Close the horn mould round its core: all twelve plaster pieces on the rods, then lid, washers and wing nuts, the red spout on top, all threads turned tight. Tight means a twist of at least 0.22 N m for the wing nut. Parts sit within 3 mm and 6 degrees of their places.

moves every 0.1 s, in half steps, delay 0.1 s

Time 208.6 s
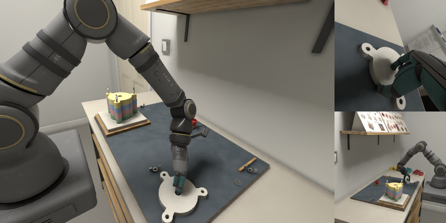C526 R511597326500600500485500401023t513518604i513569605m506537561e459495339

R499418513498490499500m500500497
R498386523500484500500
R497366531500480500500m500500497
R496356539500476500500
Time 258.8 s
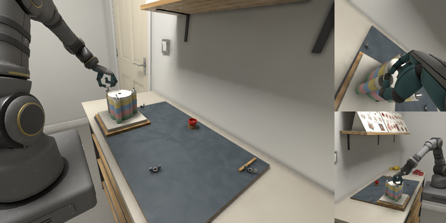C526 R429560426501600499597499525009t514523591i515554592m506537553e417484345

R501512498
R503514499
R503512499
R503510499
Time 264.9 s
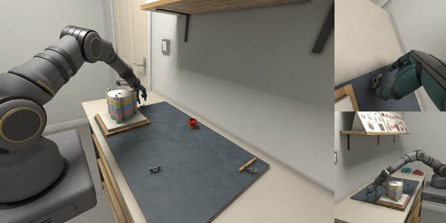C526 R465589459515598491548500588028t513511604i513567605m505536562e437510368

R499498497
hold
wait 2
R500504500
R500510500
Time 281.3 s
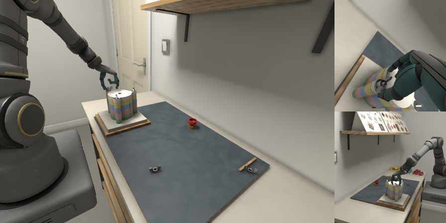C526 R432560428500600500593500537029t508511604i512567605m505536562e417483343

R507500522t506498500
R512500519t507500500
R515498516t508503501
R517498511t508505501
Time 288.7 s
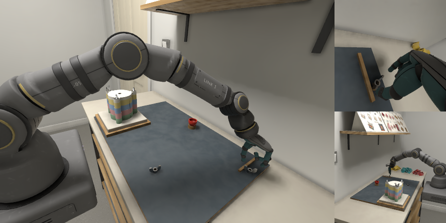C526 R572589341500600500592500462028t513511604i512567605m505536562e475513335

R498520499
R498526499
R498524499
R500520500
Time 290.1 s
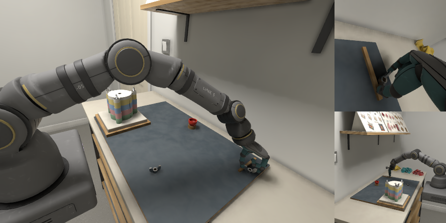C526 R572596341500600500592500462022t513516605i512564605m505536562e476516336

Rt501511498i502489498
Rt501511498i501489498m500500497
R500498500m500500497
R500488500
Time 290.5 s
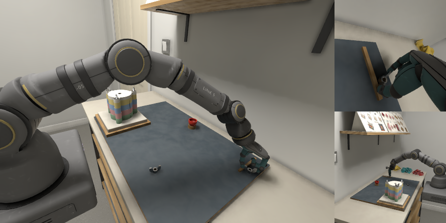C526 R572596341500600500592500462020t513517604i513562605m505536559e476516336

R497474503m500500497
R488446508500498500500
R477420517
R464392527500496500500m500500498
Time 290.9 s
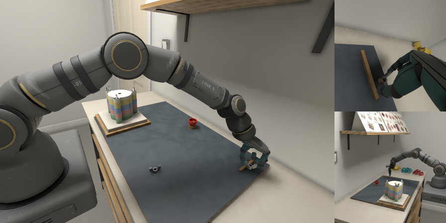C526 R571589342500600500593500462020t513517604i512562605m505536555e475513335

R454374536e447420493
R443368543499494502500
R434372550499492502500m500501499
R422390560499488502500
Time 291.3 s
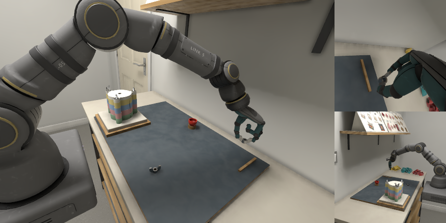C526 R562567349501600500594500465020t513517604i512562605m505537554e466499335

R409410570499484502500
R397438581499478502500
R389462588499474502500
R386482598499468502500
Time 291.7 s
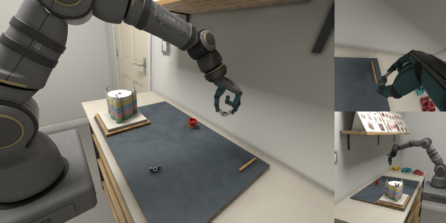C526 R545552362501600500597499476021t513517604i512562605m505537553e451487333

R387494605499462502500
R389498612499456502500
R394500616501454503500
R400500618502450501500
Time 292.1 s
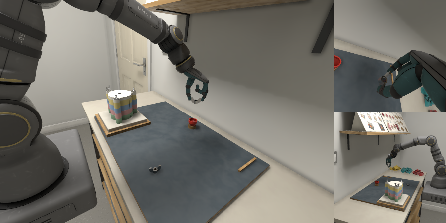C526 R524550382501600499600499501021t513517604i512562605m505537553e440481332

R401500619502446501500
R398500615500442500500
R393500611499438502500
R388500603499434502500
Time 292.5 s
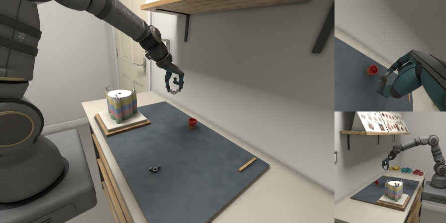C526 R505550404501600500594499535021t513517604i512562605m505537553e435480333

R385498593501432503500
R380498580502430501500
R378498567502428501500
R380500551502428501500
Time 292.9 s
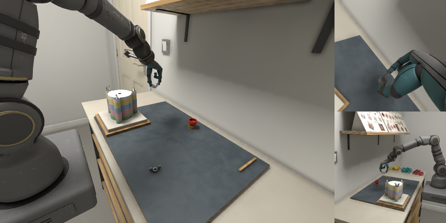C526 R483550421501600500570500572021t513517604i512562605m505537553e433480333

R390502537501432503500
R410506523501444503500
R433508513501456503500
R461510507499472502500
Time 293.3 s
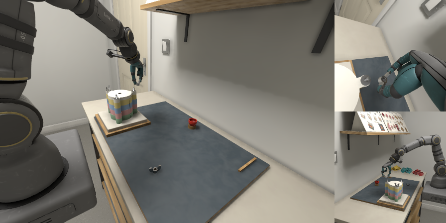C526 R463551428501600500536500593021t513517604i512562605m505537553e432479332

R482508502
R496504500500496500500
hold
hold
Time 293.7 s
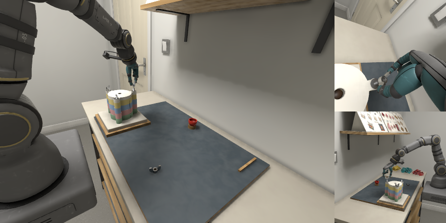C526 R459552428500600500527500596021t513517604i512562605m505537553e433479332

hold
hold
hold
R503500497
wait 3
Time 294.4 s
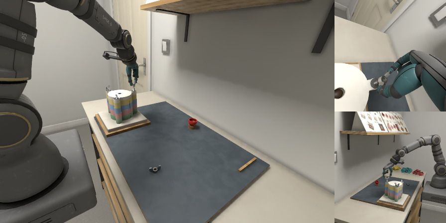C526 R459553428500600500527500596021t513517604i512562605m505537553e433479332

R501500498
R501502498
R501506498
R501510498
R501512498
R501514498
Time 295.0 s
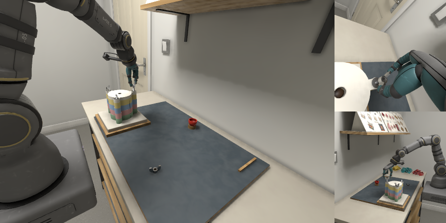C526 R459554428500600500527500596021t513517604i512562605m505537553e433479332

R503514499
R503514499
R503510499
R501506498
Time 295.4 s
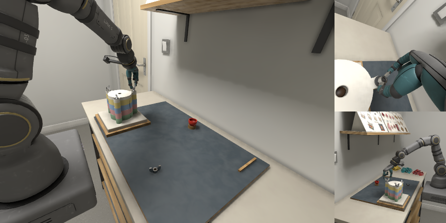C526 R459557428500600500527500596021t513517604i512562605m505537553e434480333

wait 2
Rt501508499i501492499
Rt500503500i500497500
Rt500499500i500501500
Rt500499500i500501500
Rt500498500i500501500
R503500499t500497500i500502500
Rt500497500i500503500
Ri500502500
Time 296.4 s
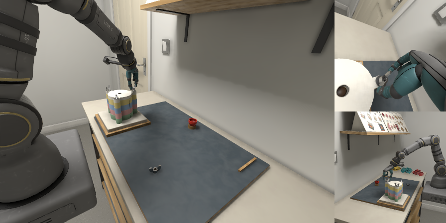C526 R459557428500600500527500596026t513513604i512566605m505537553e434480333

Rt500498500m500499504
Rm500499506
R504500500m500499506
R517502500m500500505
R531506503
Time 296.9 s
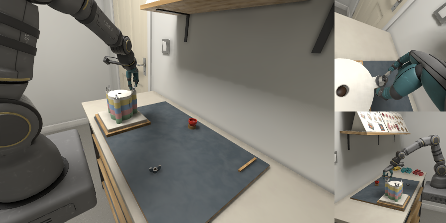C526 R459557428500600500527500596027t512512604i512567605m505536558e434480333

R534506513m500500502
R524504522
R501500515500498500500m500500501
R482498502
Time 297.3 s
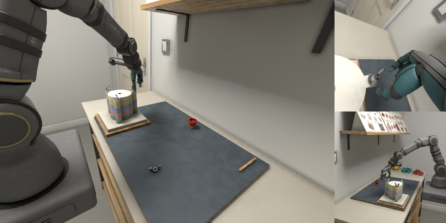C526 R464558429500600500527500596028t512512604i512567605m505536562e437481335

R469498497502496501500
R467498502502496501500
R469500514500496500500
R474500522500496500500
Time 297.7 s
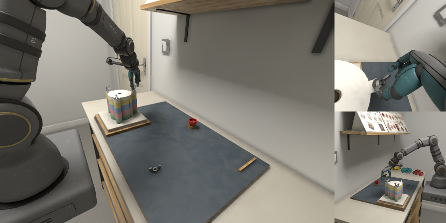C526 R460558431500600500525500597027t511512604i512567605m505536562e436481335

R484500530500496500500t504499500
R495500535500496500500
R509500533500496500500t505502500
R517500528t504505500
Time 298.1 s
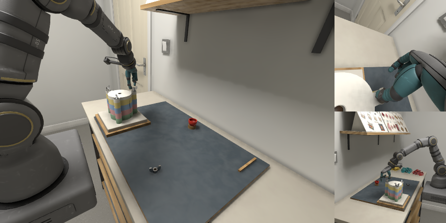C526 R456558435500600500522500597031t511508604i512567605m505536562e436483339

R527498519502496501500
R533500508t500507500
R536500496500496500500
R533500487500496500500t497506500
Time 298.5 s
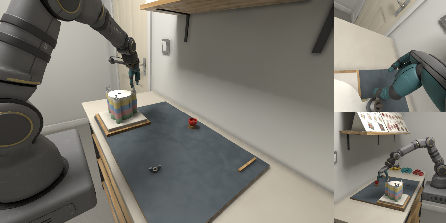C526 R460558440500600500520500598030t517509604i512567605m505536562e440485342

R528498476500496500500t496504500
R520500469500496500500t494502500
R507500464500494500500t493499500
R495502464t494496500
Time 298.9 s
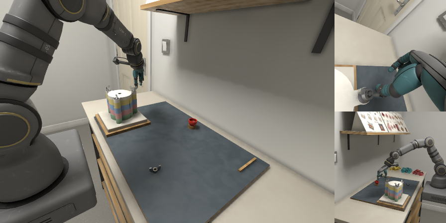C526 R465558437500600500518500598022t516517604i512567605m505536562e442485340

R482502468500496500500t496495500
R475500476500496500500t498493500
R468500488500496500500t500493500
R467500498499496502500t502493500
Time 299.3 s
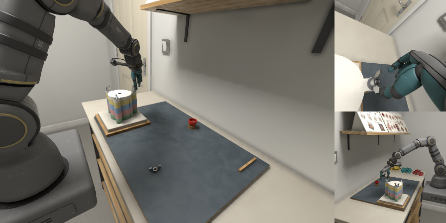C526 R462559431501600500515500599024t509515604i512567605m505536562e440482335

R468500511500496500500
R473498520500496500500t504496501
R483498528500496500500t505499501
R492498531500496500500t506501501
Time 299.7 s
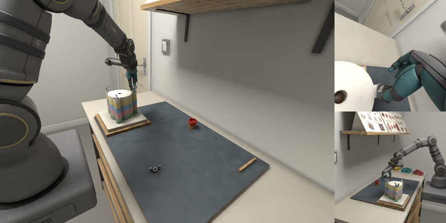C526 R457559433500600500512500599032t508507604i512567605m505536562e438482336

R505500532500496500500t506504500
R515500529502496501500t505506500
R526500523t503508500
R534500513502496501500t501508500
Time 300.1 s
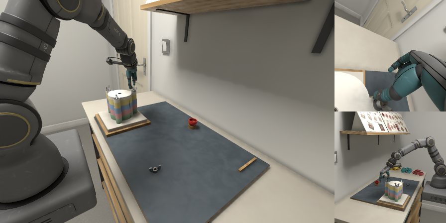C526 R456559438500600500509500600034t515505605i512567605m505536562e441485340

R536500501500496500500t499508500
R534500489500496500500t497507500
R528500476500496500500t496505500
R522500470500496500500t494502500
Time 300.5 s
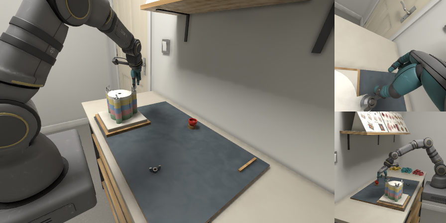C526 R461559439500600500507500600026t518513605i512567605m505536562e444487341

R512500464500496500500
R499500463500496500500t494497499
R485502466500496500500t495495499
R476502474500496500500t497493500
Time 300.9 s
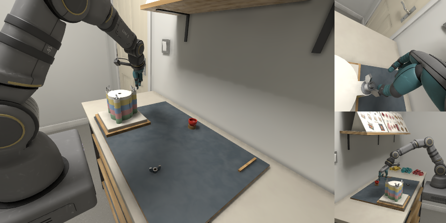C526 R464559434500600500505500600021t513518604i512567605m505536562e445485337

R470500484500496500500t499492500
R465498495499494502500t501493501
R469498509t503494500
R476500519500496500500t504496501
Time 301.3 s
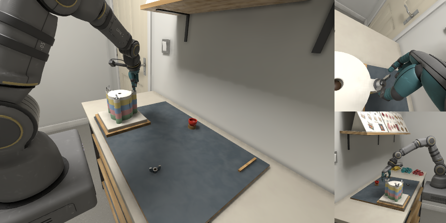C526 R460559431500600500503500600026t508513604i512567605m505536562e442483334

R486500514t506498500
R493500508t507501501
Rt506503500
Rt505505500
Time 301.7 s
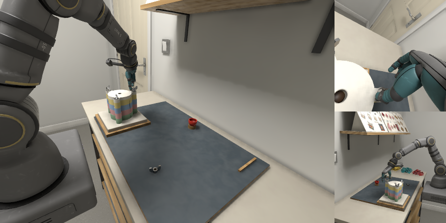C526 R455559433500600500500500600034t511505604i512567605m505536562e442483336

Rt504506500
Rt503506500
Rt503506500
Rt502506500
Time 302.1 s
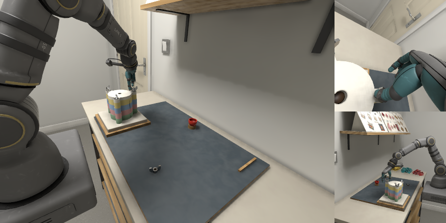C526 R455559434500600500500500600031t514508604i512567605m505536562e442483336

R500498504t502506500
R496498516500498500500t501506500
R496498526500496500500
R506500530t500505500
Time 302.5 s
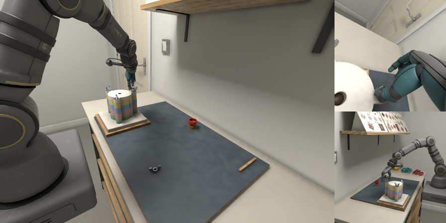C526 R455559434500600500500500600029t515510604i512567605m505536562e442484337

R517500528500496500500t499505500
R529500520500496500500
R533500508500496500500t497503500
R536500496500496500500t497502500
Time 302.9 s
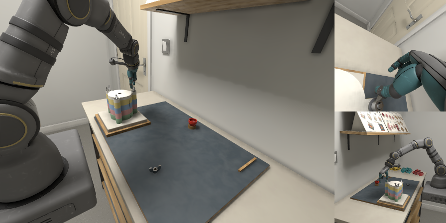C526 R457559440500600500497500600026t516514605i512567605m505536562e445487341

R533500487502496501500t496501500
R526500476502496501500t495499500
R518500468500496500500t495498500
R507500464500496500500t495496500
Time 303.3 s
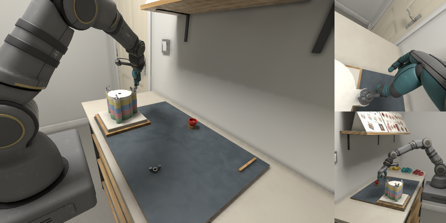C526 R462559438500600500495500600023t515516605i512567605m505536562e448488340

R496500464500496500500t497495500
R484500468500496500500t498494500
R475500476499496502500t500493499
R467500485499496502500
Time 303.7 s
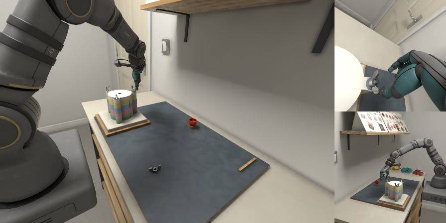C526 R462559432500600500493500600025t510515605i512567605m505536562e447485335

R467500498500496500500t503495500
R466500511500496500500
R473498520500496500500t505498501
R481498527500496500500
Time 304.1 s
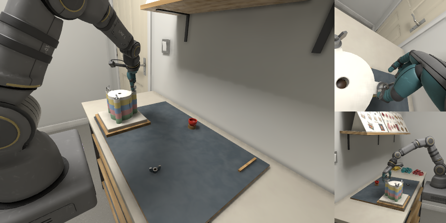C526 R457559431500600500490500600030t508509604i512567605m505536562e445484335

R492500531500496500500t506502500
R504500534500496500500t505505500
R515500529t504507500
R526500523500496500500t502508500
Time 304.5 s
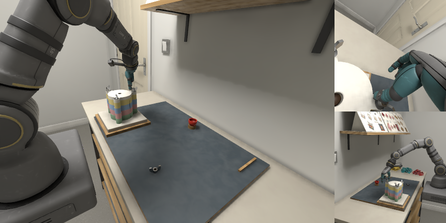C526 R454559437500600500487500599035t514505604i512567605m505536562e446486339

R534498513502496501500t499508500
R536500501502496501500t497508500
R534500489502496501500t496506500
R530500477500496500500t495504500
